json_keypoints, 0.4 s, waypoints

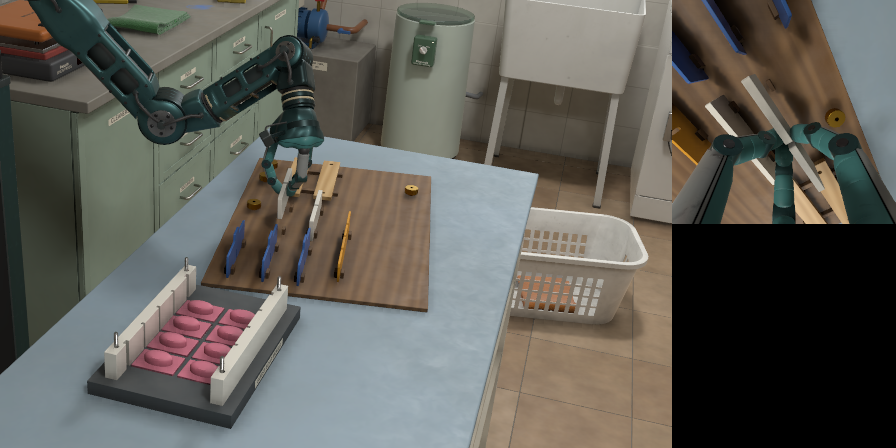R 535 89 80, -8 -1 -100, -65 76 4, 5, tips 0 -8 151, 14 8 153, -7 4 152. Base. Camera 1023 -1468 800, -22 87 -44, 96 28 8
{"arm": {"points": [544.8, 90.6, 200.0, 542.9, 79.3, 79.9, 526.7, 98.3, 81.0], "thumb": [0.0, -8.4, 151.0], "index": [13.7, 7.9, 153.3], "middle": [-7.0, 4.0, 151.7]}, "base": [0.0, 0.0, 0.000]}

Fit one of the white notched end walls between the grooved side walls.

{"arm": {"points": [545.3, 91.2, 237.3, 541.2, 81.2, 117.4, 528.2, 96.4, 118.2], "thumb": [0.0, -3.4, 148.6], "index": [0.5, 0.4, 146.5], "middle": [1.6, -1.2, 146.1]}, "base": [-0.1, 0.0, 0.000]}
